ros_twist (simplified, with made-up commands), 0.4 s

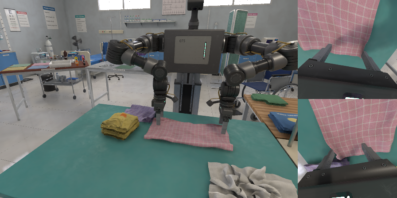R 416 -155 823, 0 1 -100, 100 -5 0, 86. L 421 177 815, 0 -1 -100, -100 8 0, 94. Base. Camera 1242 -55 1277, -91 -18 -37, -19 98 0

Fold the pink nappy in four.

right_twist: {linear: {x: 0.035, y: 0.057, z: 0.065}, angular: {x: 0.19, y: -0.03, z: 0.35}}
right_gripper: {position: 0.062}
left_twist: {linear: {x: -0.043, y: 0.015, z: 0.019}, angular: {x: -0.09, y: 0.00, z: 0.00}}
left_gripper: {position: 0.065}
cmd_vel: {linear: {x: 0.000, y: 0.000}, angular: {z: 0.000}}
